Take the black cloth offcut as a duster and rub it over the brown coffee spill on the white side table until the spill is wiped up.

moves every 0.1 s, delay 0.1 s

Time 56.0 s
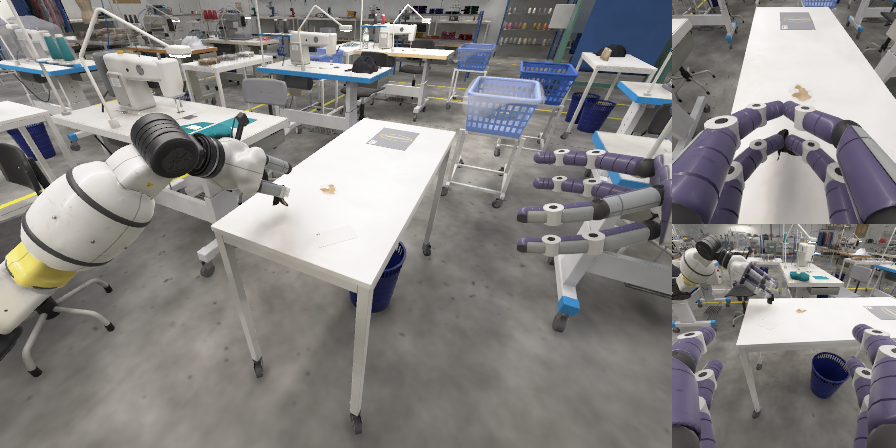C537 R596574370421530554555496583202t529383735i529616735m471616735r471384735e695624240 L462599437542556571586500449000t529508735i529490736m471489736r471514735e345616322

hold
hold
hold
hold
hold
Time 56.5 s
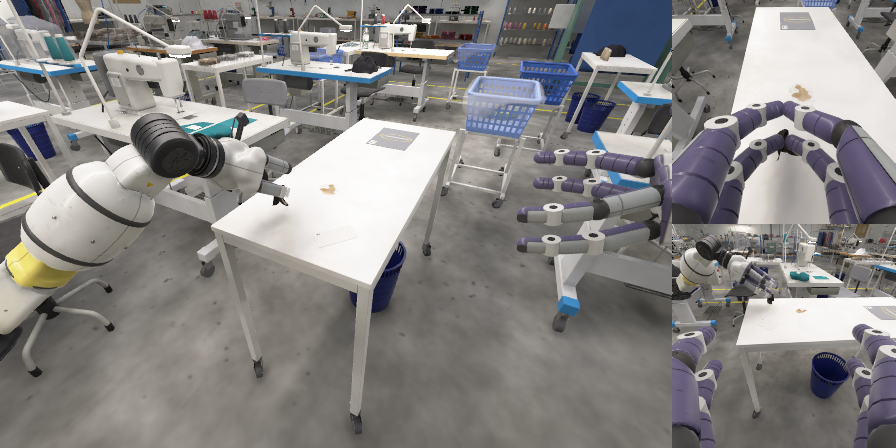C537 R596574370421530554555496583202t529383735i529616735m471616735r471384735e695624240 L462599437542556571586500449000t529508735i529490736m471489736r471514735e345616322

hold
hold
hold
hold
hold
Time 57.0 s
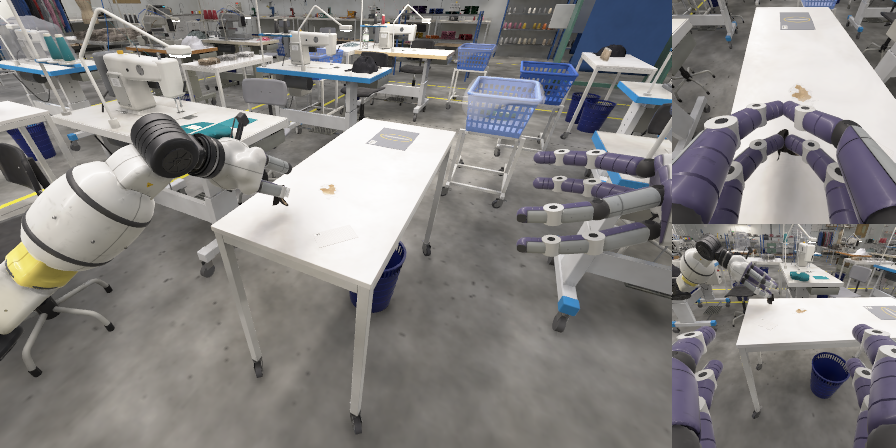C537 R596574370421530554555496583202t529383735i529616735m471616735r471384735e695624240 L462599437542556571586500449000t529508735i529490736m471489736r471514735e345616322

hold
hold
hold
hold
hold
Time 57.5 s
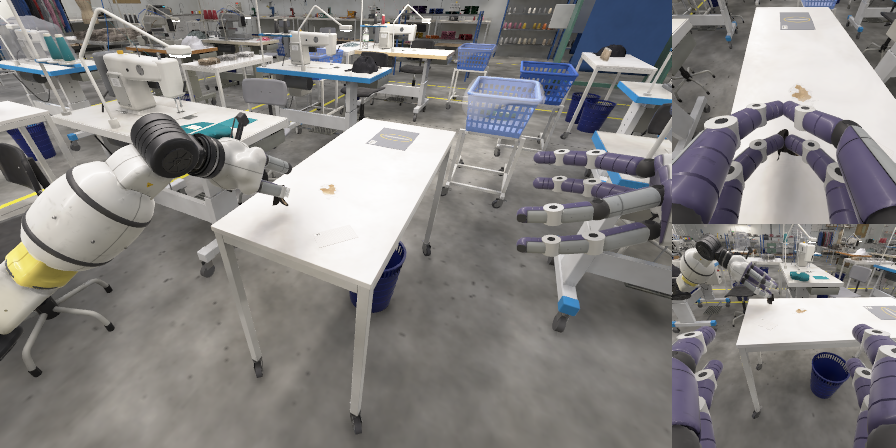C537 R596574370421530554555496583202t529383735i529616735m471616735r471384735e695624240 L462599437542556571586500449000t529508735i529490736m471489736r471514735e345616322

hold
hold
hold
hold
hold
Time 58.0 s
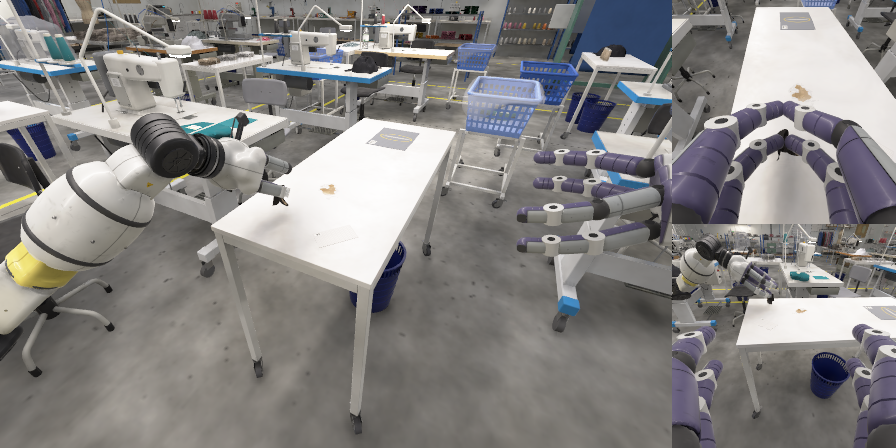C537 R596574370421530554555496583202t529383735i529616735m471616735r471384735e695624240 L462599437542556571586500449000t529508735i529490736m471489736r471514735e345616322

hold
hold
hold
hold
hold
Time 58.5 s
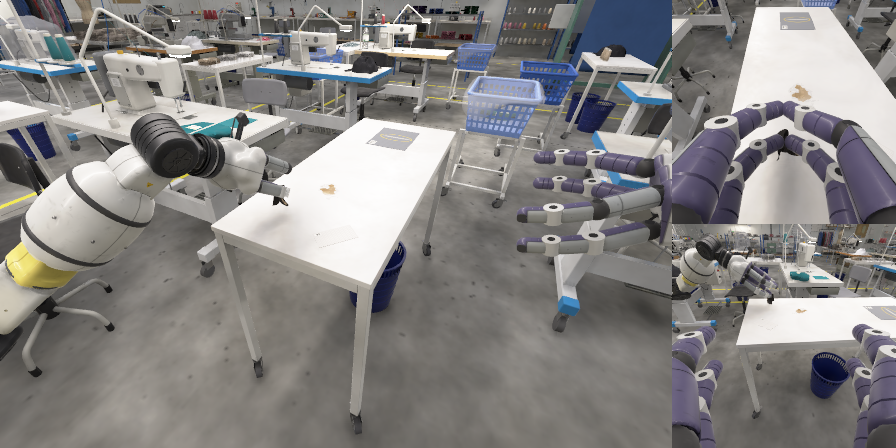C537 R596574370421530554555496583202t529383735i529616735m471616735r471384735e695624240 L462599437542556571586500449000t529508735i529490736m471489736r471514735e345616322

hold
hold
hold
hold
L503501505
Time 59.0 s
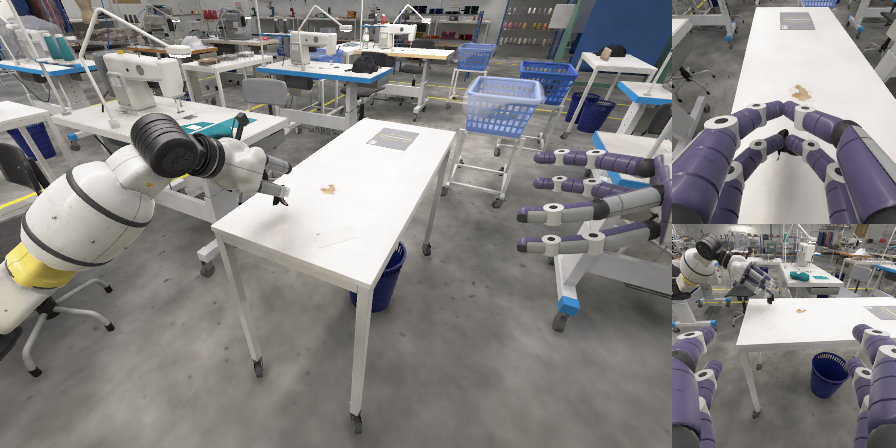C537 R596574370421530554555496583202t529383735i529616735m471616735r471384735e695624240 L462599437542556571586500449000t529508735i529490736m471489736r471514735e345616322

L507502512
L513506523501500499500
L517508532
L520511535501499499500
L520512536e529506513
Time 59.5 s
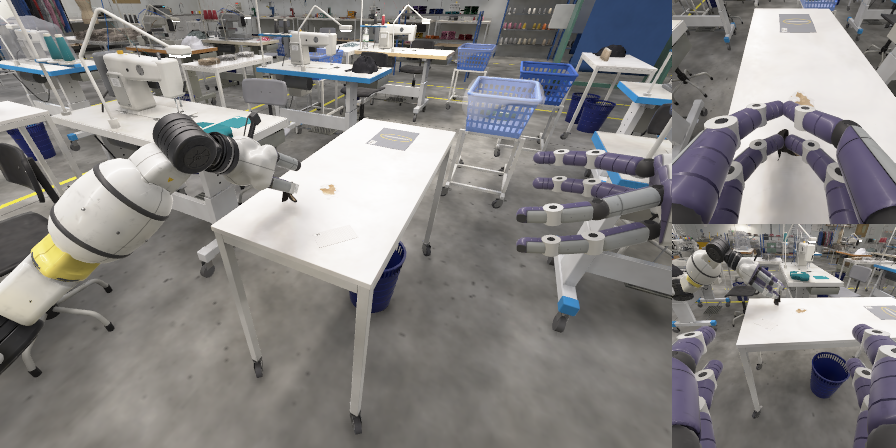C537 R596575370421530554555496583202t529383735i529616735m471616735r471384735e695624240 L468602448543556571586500449000t529508735i529490736m471489736r471514735e351616326

L519514535502498499500
L519517534
L520517534503498499500
L519517533
L519517534
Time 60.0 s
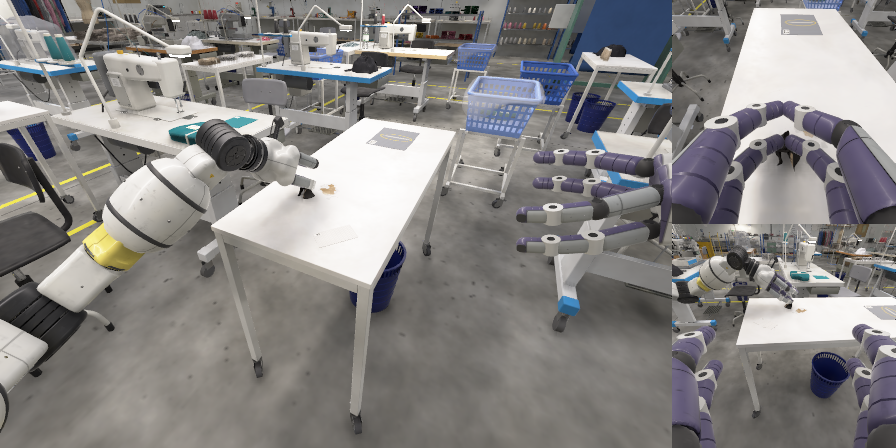C537 R596574370421530553555496584202t529383735i529616735m471616735r471384735e695624240 L479610466542555572587499450000t529508735i529490736m471489736r471514735e366617333

L519515533503499499500
L518511527
L515507520
L516502515502498500500
L522502512e524502505
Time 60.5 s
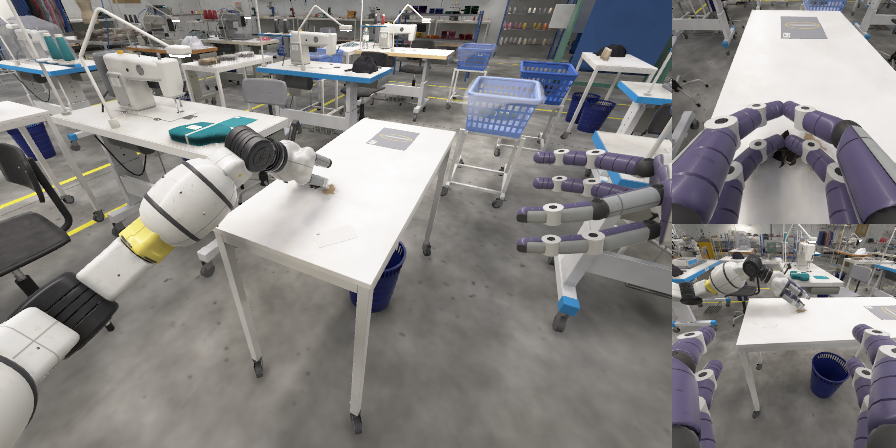C537 R596574370421530553555495584202t529383735i529616735m471616735r471384735e695624240 L488615481542553573587499450000t529508735i529490736m471489736r471514735e378616338

L525503503
L523502493
L513501484
L504502481
L492502486
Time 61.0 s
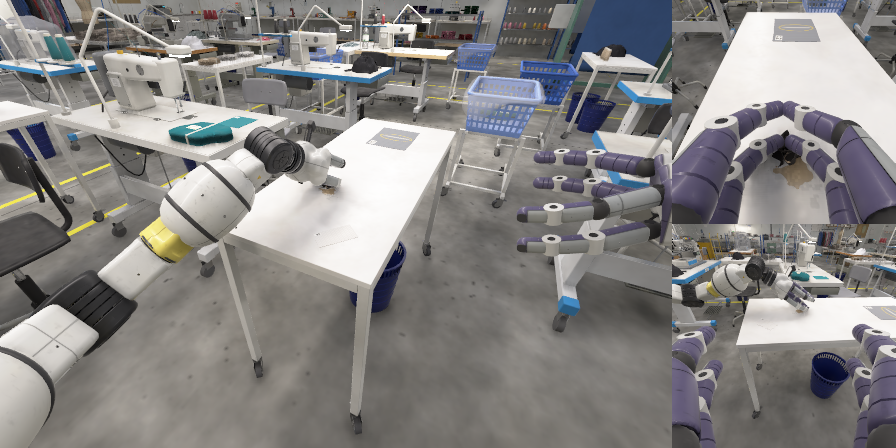C537 R596574370421530554555496583202t529383735i529616735m471616735r471384735e695624240 L497615478541553574588500452000t529508735i529490736m471489736r471514735e386616339

L485502494
L482502507
L484502516
L495502523
L505501525500500500500
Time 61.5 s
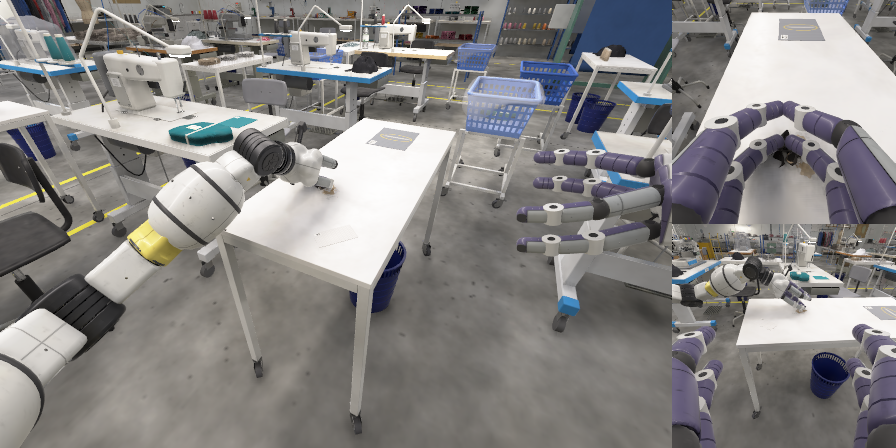C537 R596574370421530554555496583202t529383735i529616735m471616735r471384735e695624240 L491615480541552575587500451000t529508735i529490736m471489736r471514735e381617338

L515501517501500500500
L519501507
L518501493
L514501483e503511496
L502502476500499500500
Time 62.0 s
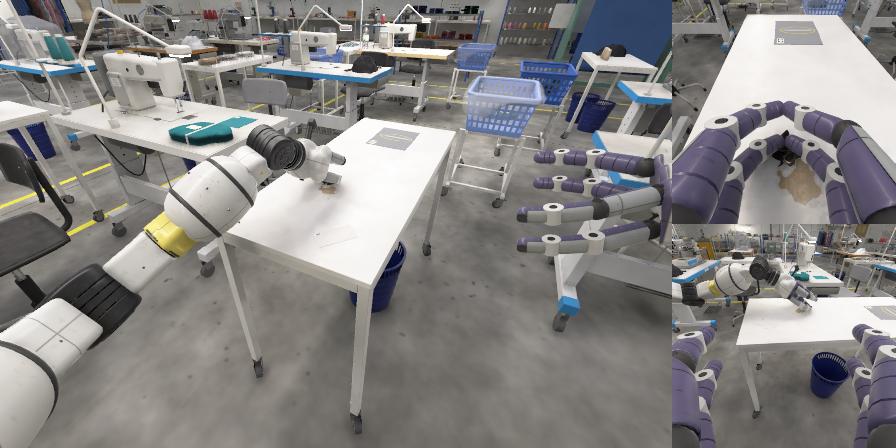C537 R596574370421530554555496583202t529383735i529616735m471616735r471384735e695624240 L498615484542552574587500451000t529508735i529490736m471489736r471514735e389614341

L492502475
L481502482
L476501492499501500500
L476502504
L481502512
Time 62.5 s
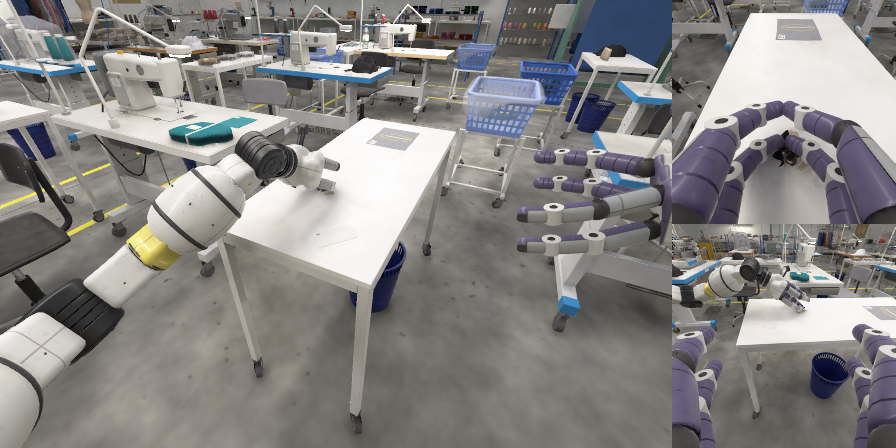C537 R596574370421530554555496583202t529383735i529616735m471616735r471384735e695624240 L491615475541552575588501452000t529508735i529490736m471489736r471514735e381619337

L492502517
L504501516500500500500
L514501509
L519501500
L520501489e512507500
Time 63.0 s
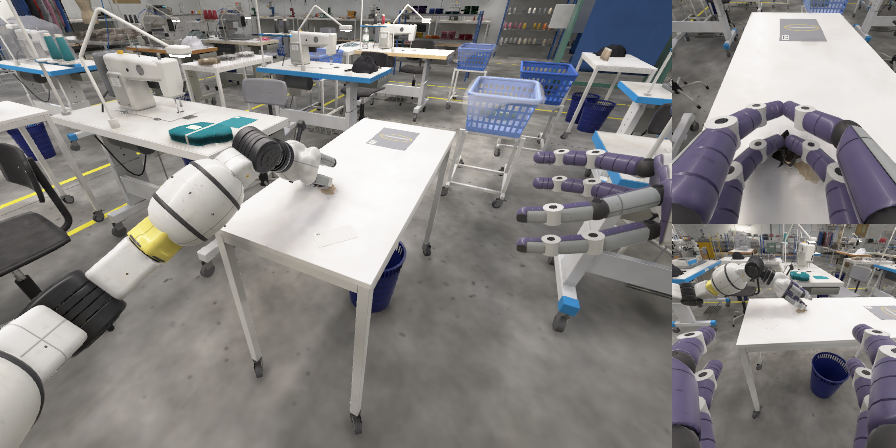C537 R596574370421530554555496583202t529383735i529616735m471616735r471384735e695624240 L491615481542553574587500451000t529508735i529490736m471488736r471514735e382616338

L517501482
L506502479
L495501480499500500500
L485501488499500500500
L481502499
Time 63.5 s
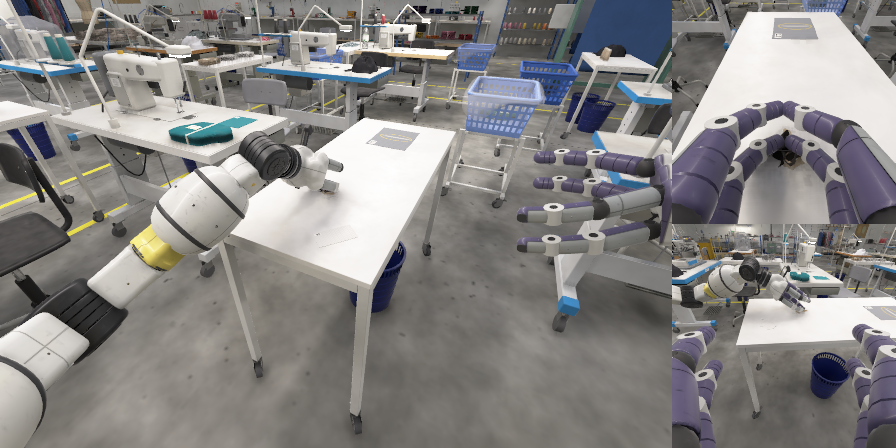C537 R596574370421530554555496584202t529383735i529616735m471616735r471384735e695624240 L494615472541552575588500452000t529508735i529490736m471489736r471514735e382619337

L485502511
L490501520
L504501522
L515501519501500500500
L524501510
